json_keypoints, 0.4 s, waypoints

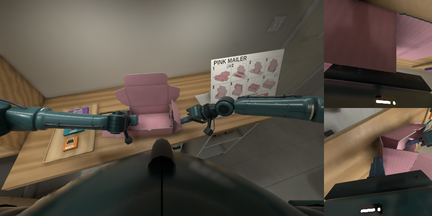R 426 -98 49, 17 65 -74, -21 76 62, 0. L 463 164 18, 63 2 -77, -6 100 -1, 2. Base. Head 0 50. Camera 104 -1 532, 65 0 -76, 0 -100 0
{"right": {"points": [405.7, -176.2, 138.2, 428.0, -105.6, 43.2, 423.8, -90.5, 55.6]}, "left": {"points": [387.6, 161.3, 111.3, 462.8, 175.4, 18.2, 464.1, 153.2, 18.5]}, "base": [0.0, 0.0, 0.000], "head": [-0.001, 0.872]}

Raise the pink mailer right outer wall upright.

{"right": {"points": [406.4, -158.9, 154.0, 428.7, -88.0, 59.3, 424.5, -72.7, 71.8]}, "left": {"points": [387.3, 160.6, 97.0, 462.0, 174.7, 3.6, 463.0, 154.6, 3.5]}, "base": [0.0, -0.1, 0.000], "head": [0.002, 0.869]}
